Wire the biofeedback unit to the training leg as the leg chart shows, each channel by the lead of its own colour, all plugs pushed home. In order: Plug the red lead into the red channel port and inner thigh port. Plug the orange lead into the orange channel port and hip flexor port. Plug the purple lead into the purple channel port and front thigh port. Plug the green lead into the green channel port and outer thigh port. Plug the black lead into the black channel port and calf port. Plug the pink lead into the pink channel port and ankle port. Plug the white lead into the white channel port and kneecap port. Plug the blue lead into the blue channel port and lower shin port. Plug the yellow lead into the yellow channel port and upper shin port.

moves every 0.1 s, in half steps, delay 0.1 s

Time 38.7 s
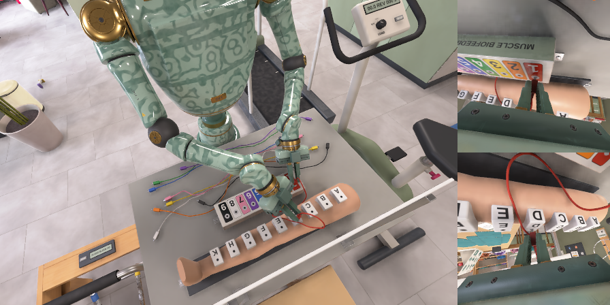C557 R540671299562563454559500581011e440624352 L547689337511570429599500516011e555638446

hold
hold
R501520502 L500518500
R502526499 L502524499
R503526500 L502524499
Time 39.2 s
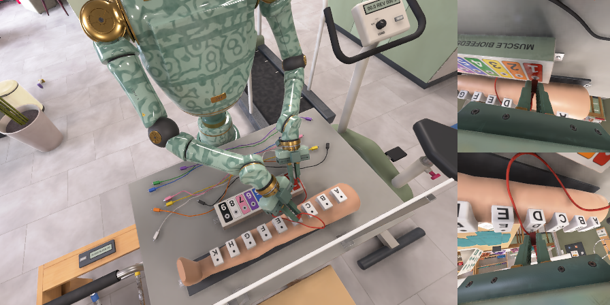C557 R539671299563563454559501581011e441624353 L547689337511569429599500516011e555638446

L502524499
hold
hold
R503530500 L502528499
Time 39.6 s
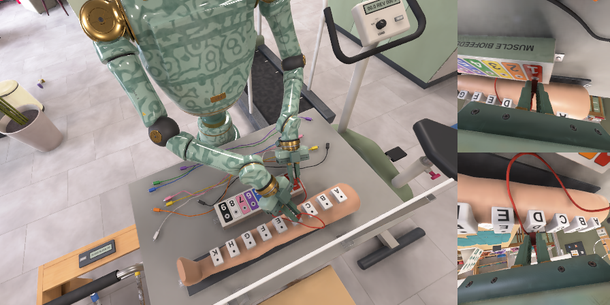C557 R539672299563562454559501581011e441624353 L547690337512569429599500516011e555638446

R502534499 L500534497
R502534499 L500534497
R503532500
hold
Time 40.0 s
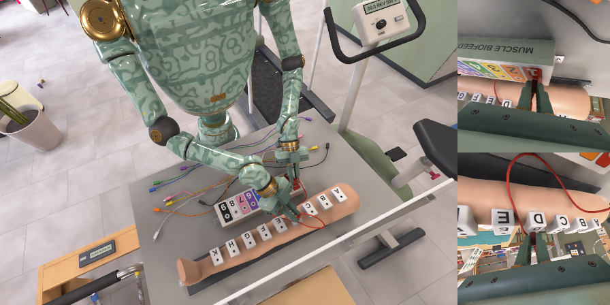C557 R539672299563562453559501581011e441624353 L547691337512569428599500516011e555639446

hold
R500514500 L500512500
R498502501 L498500501
R498500501 L498498501
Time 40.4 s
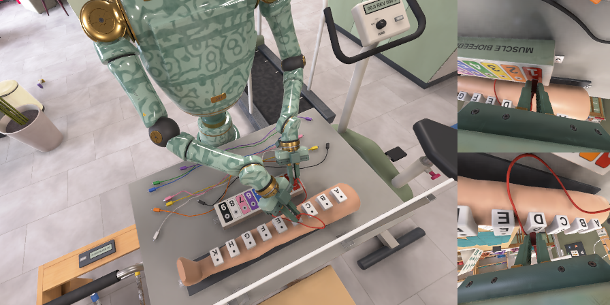C557 R539673299562564455559500581011e440624353 L547691337511571430599500515011e555639446

hold
hold
R498500501501500502512 L498498501500500500512
hold
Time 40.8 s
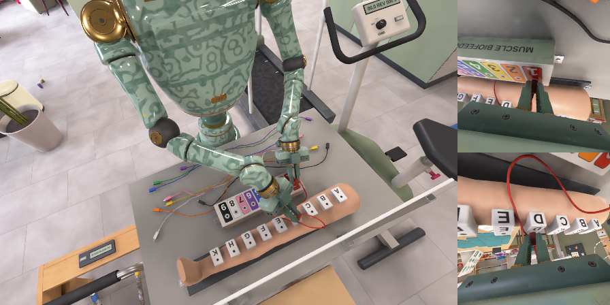C557 R539673299562565455559500581016e440624353 L547691337511571430599500516011e555639446

R498500501500500500500
hold
R500490503501500502500 L501498502502502499500
R498474507501498504500 L501490502505504496500
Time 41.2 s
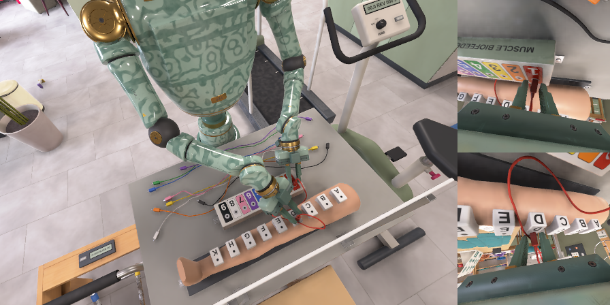C557 R539672299562565455559500581023e440624352 L547690337511571430599499515023e555638446

R488458514504498512500e486490483 L500484503511510491500
R475448520508496519500 L498480504516518485500
R455452520511494524500 L497478505521522481500
R430466522513492526500 L497476505524524479500
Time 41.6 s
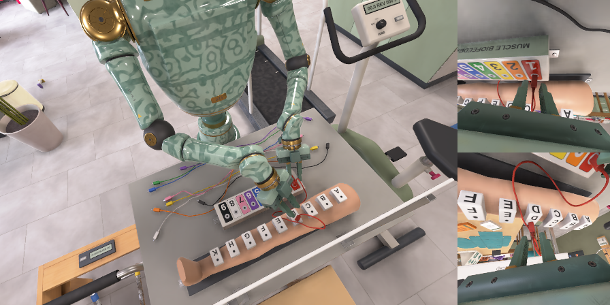C557 R532661303553576462556503583023e436622349 L547686338511578439599487501023e559636442

R414484520511492527500 L496474508524524479500
R406502516511494527500 L495470509524524479500
R403514513512494529500 L496470514524524479500
R403518513514494527500 L494468518525524480500
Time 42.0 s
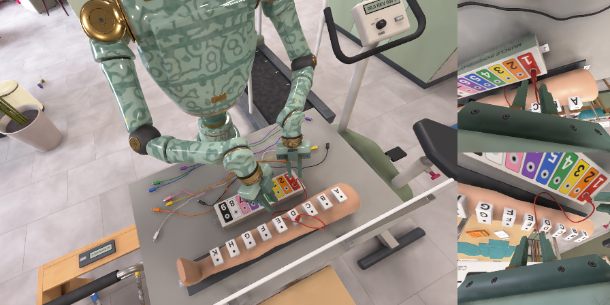C557 R515661306540586469551507586023e425623346 L546680340514585450595474482023e563634436

R403518513514494527500 L494468525525524480500
R403518513512494529500 L493472531524524479500
R403518513512492529500 L493480536524524479500
R403518513511492527500 L494488541524524479500
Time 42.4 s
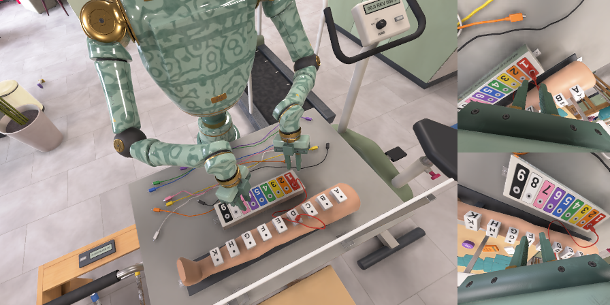C557 R492665309522595479544509589023e414622344 L545674347520591464584465458023e564632433

R403516513511494527500 L493496543524524479500
R403516513512494529500 L493504543524524479500
R403518513514494527500 L493508543524524479500
R403518513514494527500 L495514542524524479500
